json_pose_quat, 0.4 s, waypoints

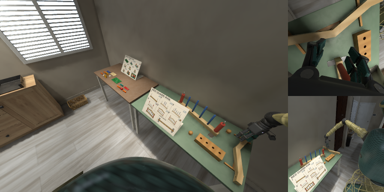R 695 -574 151, -19 21 -96, -40 88 27, 65. Base. Camera 129 28 884, 69 26 -68, 35 -94 0
{"arm": {"position": [0.695, -0.574, 0.151], "rotation": [0.069, 0.217, -0.966, -0.122], "gripper": 0.065}, "base": [0.000, 0.000, 0.000]}

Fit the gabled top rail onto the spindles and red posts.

{"arm": {"position": [0.692, -0.592, 0.131], "rotation": [0.172, -0.034, -0.981, -0.087]}}
